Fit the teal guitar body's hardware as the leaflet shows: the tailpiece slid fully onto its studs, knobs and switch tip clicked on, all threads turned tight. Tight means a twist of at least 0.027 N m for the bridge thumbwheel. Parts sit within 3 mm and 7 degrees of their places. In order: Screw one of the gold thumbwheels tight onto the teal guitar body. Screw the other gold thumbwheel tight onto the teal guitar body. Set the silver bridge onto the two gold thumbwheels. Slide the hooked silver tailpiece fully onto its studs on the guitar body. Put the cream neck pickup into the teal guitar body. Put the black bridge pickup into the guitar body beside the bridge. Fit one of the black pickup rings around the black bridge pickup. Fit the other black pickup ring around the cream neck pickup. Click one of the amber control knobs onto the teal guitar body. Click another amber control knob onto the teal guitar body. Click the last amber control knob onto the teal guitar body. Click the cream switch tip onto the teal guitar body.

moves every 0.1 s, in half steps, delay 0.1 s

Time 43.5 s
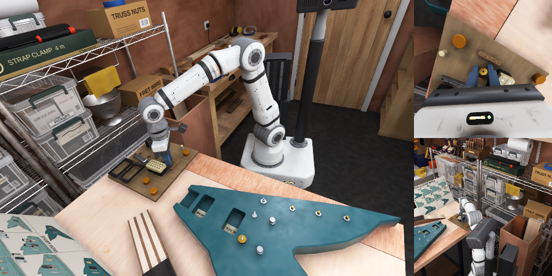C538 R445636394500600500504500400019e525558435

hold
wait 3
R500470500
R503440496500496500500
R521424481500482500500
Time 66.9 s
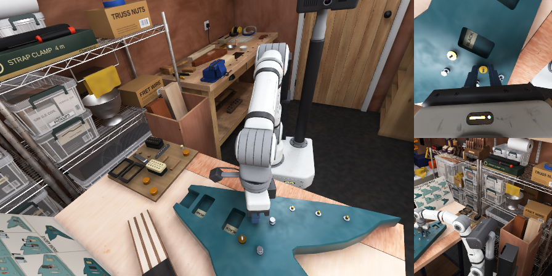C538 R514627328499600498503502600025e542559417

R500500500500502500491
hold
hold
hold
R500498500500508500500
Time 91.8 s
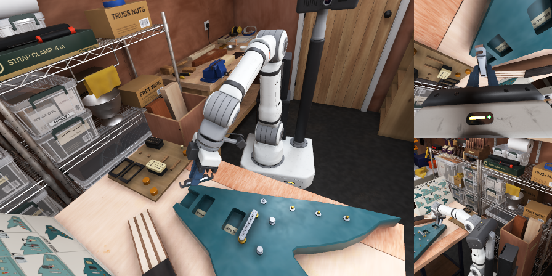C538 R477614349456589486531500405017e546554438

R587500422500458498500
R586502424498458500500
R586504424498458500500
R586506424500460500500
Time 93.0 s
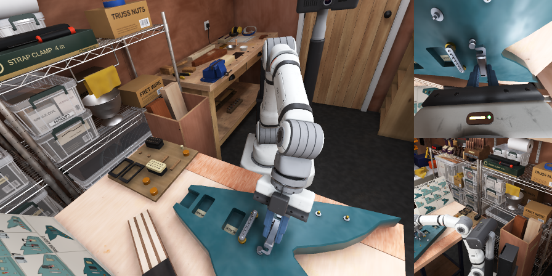C538 R521621309474589462584501445017e549557422

hold
hold
hold
R500510502498498500500
R500518502
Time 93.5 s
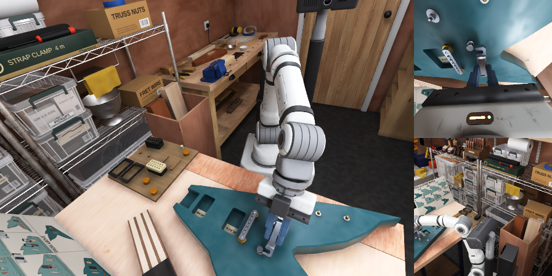C538 R522621309474589462584501445017e549557422

R497520504
R495512503
R489506506
R484502510
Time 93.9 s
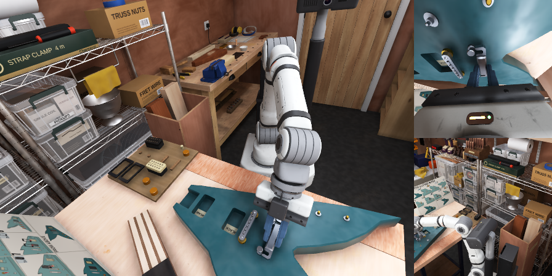C538 R521625310475589461584500446017e548557422

R482500513
R482500513
hold
hold
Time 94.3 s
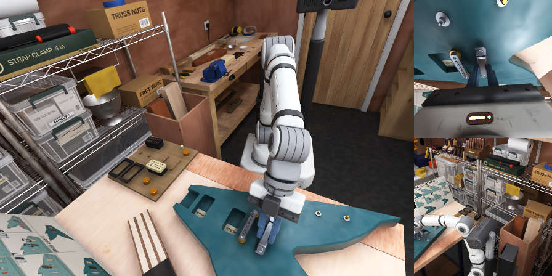C538 R518625312475589461584500446017e548557424

hold
R498500502500500500530
hold
hold
hold
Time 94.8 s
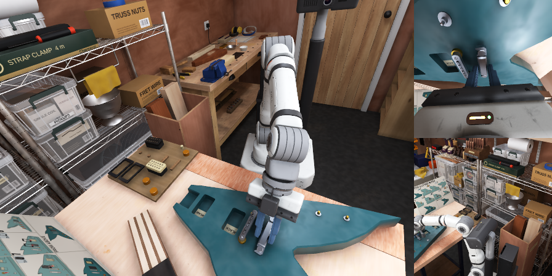C538 R517625312475589461584500446031e548557424

hold
hold
hold
hold
R500472500
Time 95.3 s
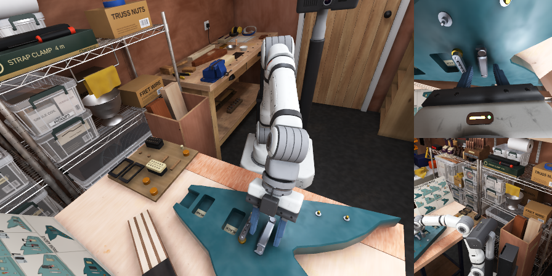C538 R517625312475589461584500446047e548557424

R495448503500502500500
R469446528500512500500
R439464553500522500500
R420480571502534500500
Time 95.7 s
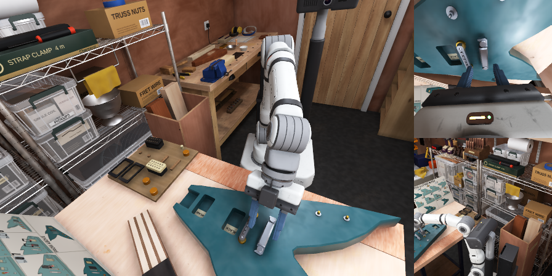C538 R515618314474589462583500444047e548556426

R418488574502542500500
R418498574502546500500
R416500574500546500500
R416500574500546500500
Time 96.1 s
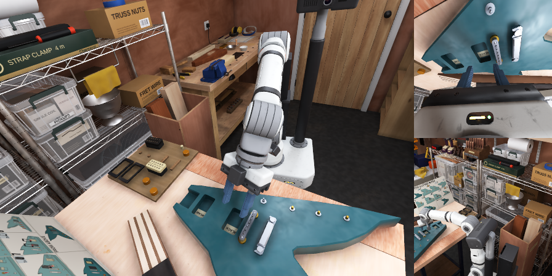C538 R499615329465589471565500424047e547555433

R416502574500548500500
R416504574502548500500
R415504576502548500500
R416506574500548500500
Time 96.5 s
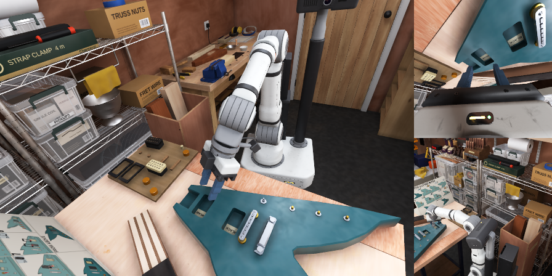C538 R482616344458589483537500407047e546554436

R418506574500548500500
R418508574500548498500
R416508574502548498500
R416510574502548500500
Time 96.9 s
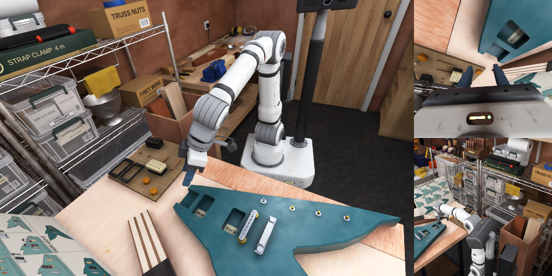C538 R466617359456590497505499400047e543555436

R418512572502548500500
R418514572500546500500
R418516572500544500500
R427518566500538502500
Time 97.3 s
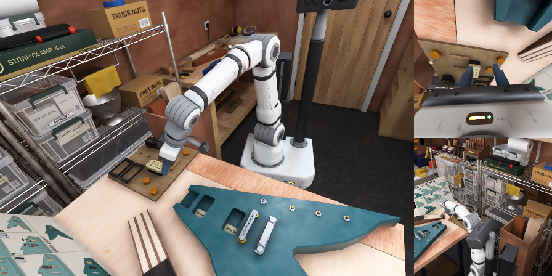C538 R447620375459590513468499405047e534557432

R439520555500528502500
R458520538500518500500
R474516522
R491510509502504500500
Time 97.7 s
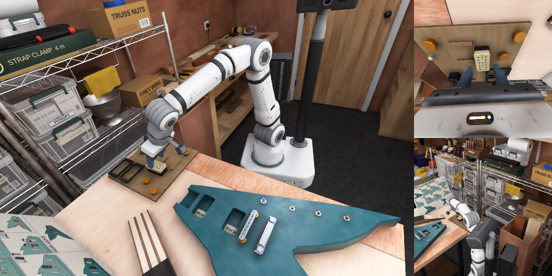C538 R436624385462590520452499413047e529558431

R497504504
hold
hold
hold
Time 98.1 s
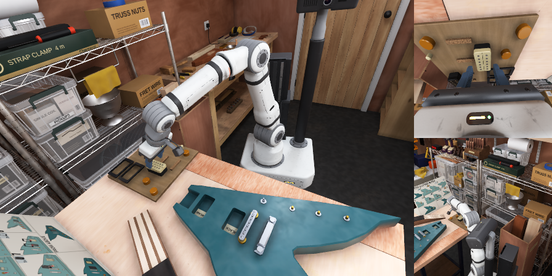C538 R435625386462590521451500413047e529558430

R500518500
R498534498
R498532498498500500500
R498514500
R500502502
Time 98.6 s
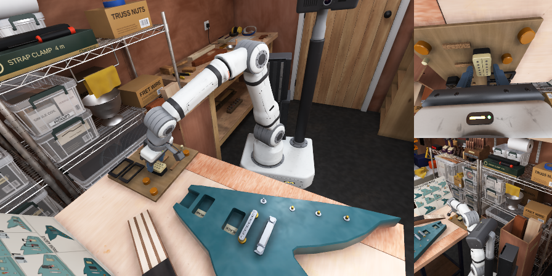C538 R435630386462590521451500413047e528558430

R500500500
hold
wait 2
R500500500500500500460
R500500500500500500460
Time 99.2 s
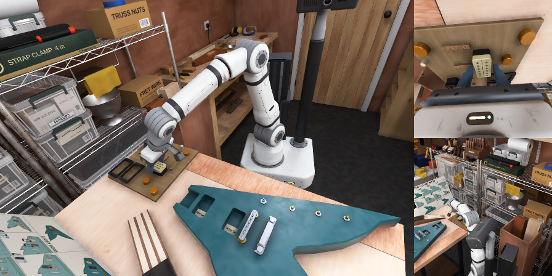C538 R435630386462590520451499413047e528558430

R500500500500500500460
R500500500500500500460
hold
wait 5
R505476495500498500500
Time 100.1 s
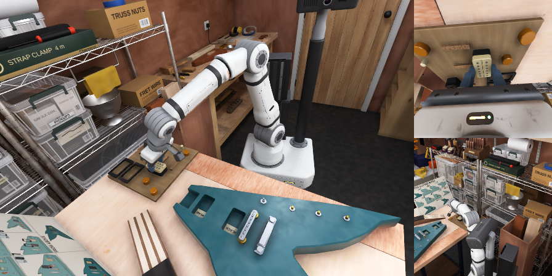C538 R435630386462590520451499413037e528558430

R514456486500492500500
R536448463500472500500
R557460442500450500500
R570468426500432500500
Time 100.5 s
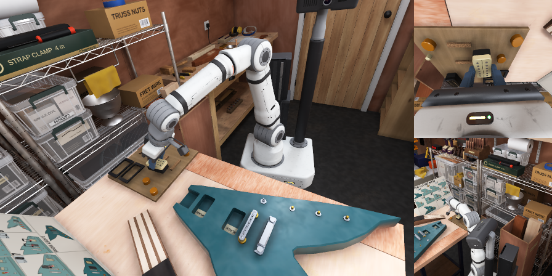C538 R439623381460590516462499408037e531558431

R574476424500426500500
R575482422498422500500
R575486422498420500500
R575488422498420500500
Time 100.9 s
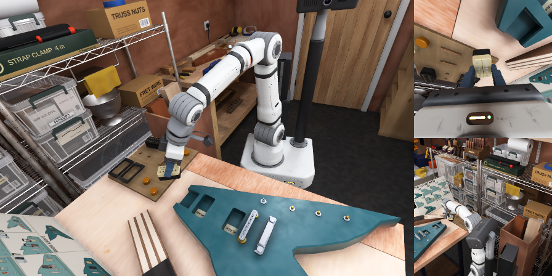C538 R456618364457590491520500402037e542555437

R575490422500420500500
R575494420500420498500
R575498422498422498500
R565504431498434498500
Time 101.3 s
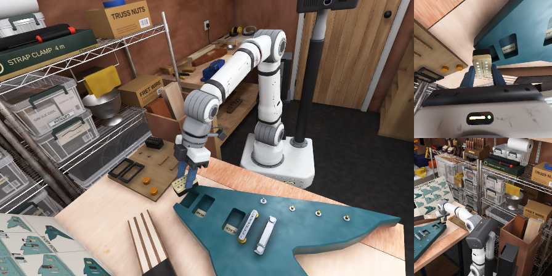C538 R469616350466590473563500422037e544554439

R555510442498450500500
R539514459498470500500
R522516477500484500500
R509510491
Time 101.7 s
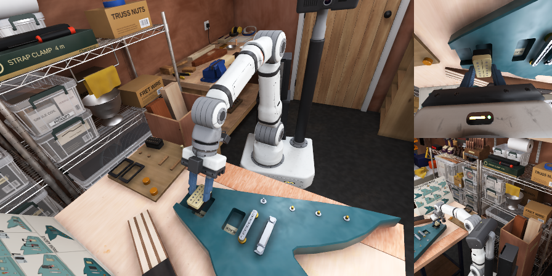C538 R479619340476590463583500445037e544555437

hold
R500500500
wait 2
R502504502
R501510504
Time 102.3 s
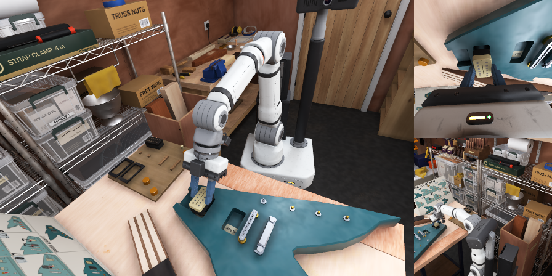C538 R480620339477590463584500446037e544555436

R502514502
R500516502
R500518500
R500518500
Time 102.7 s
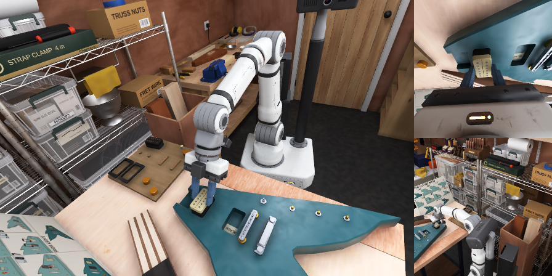C538 R480623339477590463584500446037e544555436

R500520500
R500520502
hold
hold
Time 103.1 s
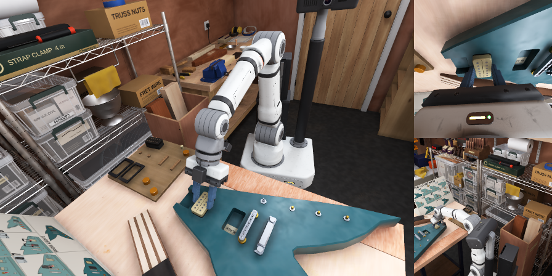C538 R480627339477590463584500446037e543555436

R500502500502500500500
hold
hold
hold
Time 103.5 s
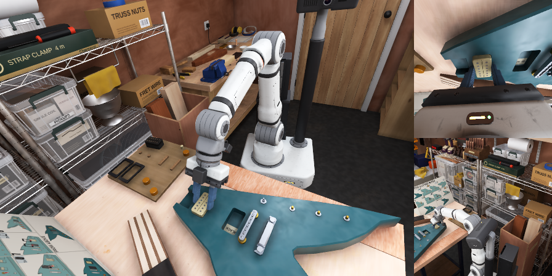C538 R480627339476590464584500446037e543555436

R500502500500500500510
hold
hold
hold
hold
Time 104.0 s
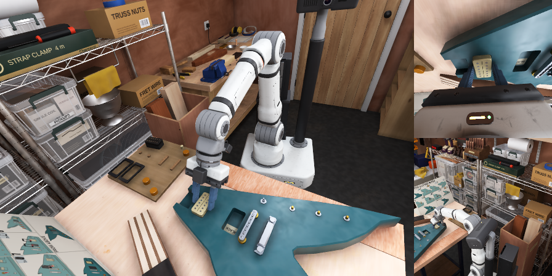C538 R480627339476590464584500446047e543555436

hold
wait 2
R497474504
R492450511500504500500
R474448538500514500500
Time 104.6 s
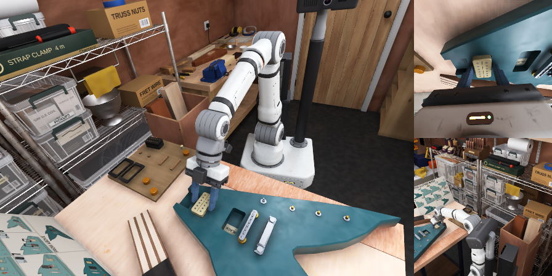C538 R480626339477590464584500446047e543555436

R455466568500526500500
R442482588500538500500
R439488594500544500500
R437496594502548500500
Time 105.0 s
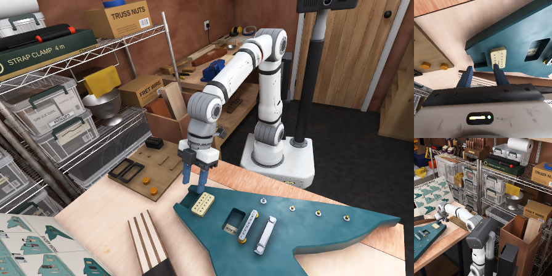C538 R472618351471590467575500433047e546554441

R437498594502548500500
R437498594500548500500
R437500596500548500500
R437502596502550500500
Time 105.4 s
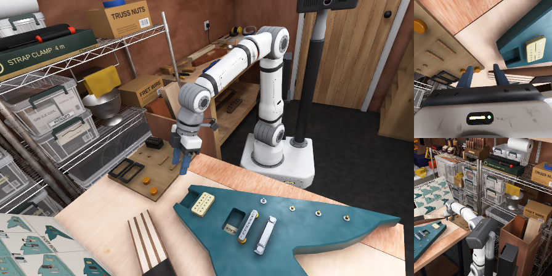C538 R458617372462590480546499411047e548554446

R437504594502550500500
R437504592500550500500
R437506594500548500500
R437508594502548500500
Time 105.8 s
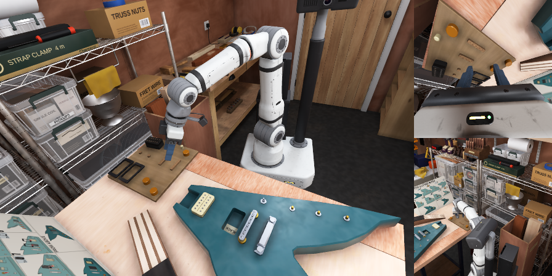C538 R447618389458590492517499401047e547554446

R439510594502548500500
R439512594502548500500
R439514592500546500500
R445518581500538500500
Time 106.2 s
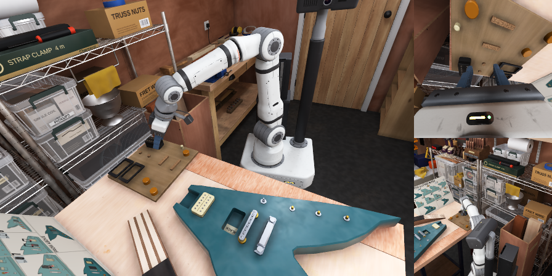C538 R435620407458591506484499401047e542554444

R453518568502530500500
R468520548502518500500
R481518530502510502500
R492510513
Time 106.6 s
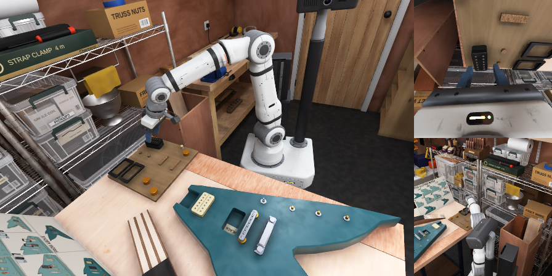C538 R426623421461591515463499407047e535555443

hold
R500500500
hold
hold
R500518500
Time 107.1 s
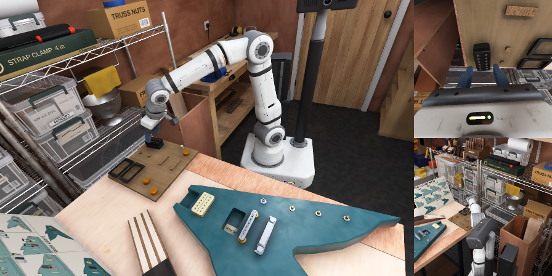C538 R425625423460590516462499408047e534555443

R500534498
R500532498
R500514500
R502504502
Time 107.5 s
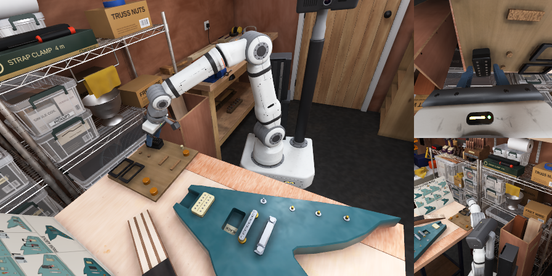C538 R425630423460590516462499408047e533556443

hold
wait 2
R500500500500500500460
R500500500500500500460
R500500500500500500460
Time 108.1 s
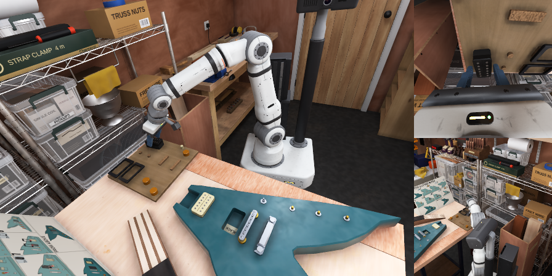C538 R425630423460590516462499408046e533556443

R500498500500500500460
R500500500500500500490
R500500500500500500490
R500500500500500500490
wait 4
R510480487500496500500
R523460471500492500500
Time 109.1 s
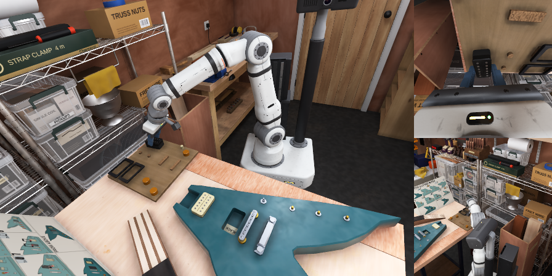C538 R425630423460590516462499408037e533556443

R543452444500482500500
R560462422500472500500
R571472408500464500500
R575476406500462500500
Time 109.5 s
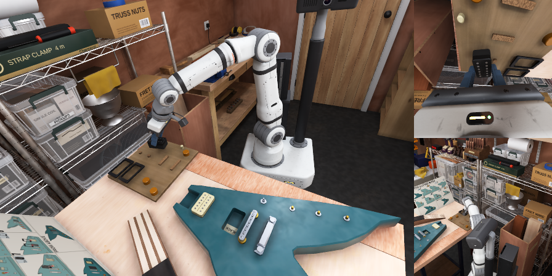C538 R436621408458590509479500402037e542554444

R573480406500460500500
R573482406498458498500
R573484404498456498500
R573484406498456500500
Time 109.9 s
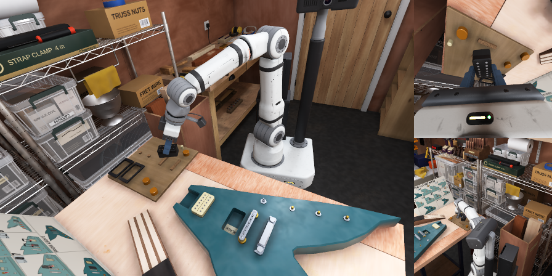C538 R451618390457590497507500400037e549554447

R575488404500456500500
R575488406500456500500
R575490404500456500500
R573490404498458500500
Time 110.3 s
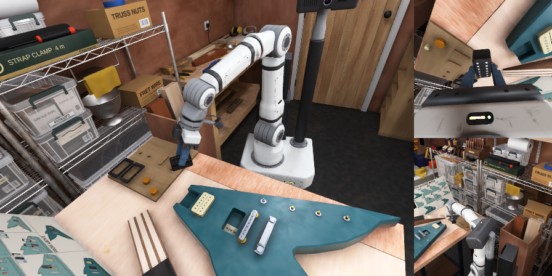C538 R466615371459590485536501407037e551554448

R573492404498458498500
R573494404498458498500
R575496404498456500500
R576498402498458500500
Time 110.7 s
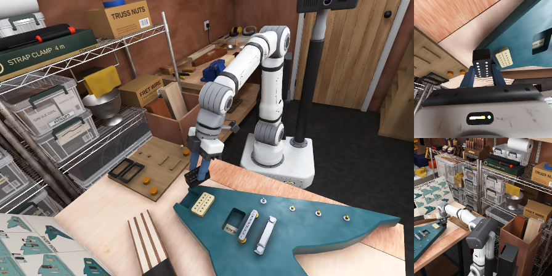C538 R478614354465590475558500419037e550554446

R573502404500460500500
R573508404500462500500
R568514413500466500500
R558518426498474500500
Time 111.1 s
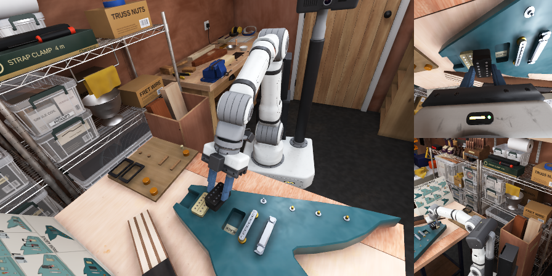C538 R493615335473590467578501437037e548554440

R538524449498484498500
R521524471498492498500
R508514489500496500500
hold
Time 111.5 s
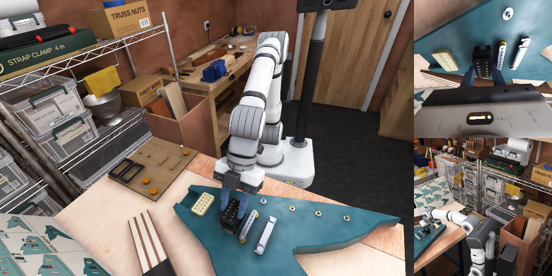C538 R500620326477590464584500446037e546555433

R500500500
hold
hold
R500504502
R500512502
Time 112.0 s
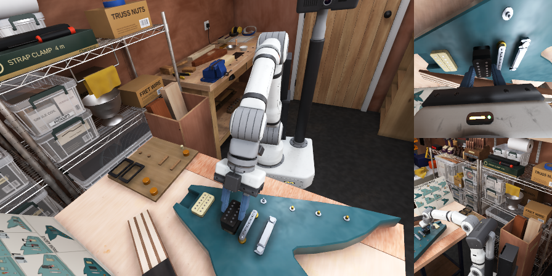C538 R500620326477590464584500446037e546555433

R500516500
R500516500
R500516500
R500518502
